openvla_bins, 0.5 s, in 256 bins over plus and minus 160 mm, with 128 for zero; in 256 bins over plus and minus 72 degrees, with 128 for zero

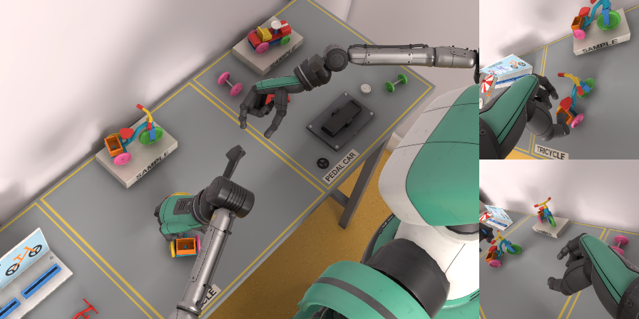R 36 -69 1434, -34 93 15, -91 -36 21, 25, tips 15 19 125, 15 74 125, 7 44 74, -10 40 66, -21 39 60. L -104 132 1305, 4 53 85, 97 20 -17, 16, tips 16 -25 106, 17 -69 108, 6 -43 70, -10 -41 61, -21 -39 56. Base. Camera 1277, 6 -51 -86

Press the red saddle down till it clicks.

128 128 128 128 128 128 66 128 128 128 128 128 128 128 128 128 128 128 128 128 128 128 124 124 100 129 128 128 73 129 127 128 128 129 128 129 128 129 128 128 131 128 128 129 128 128 128
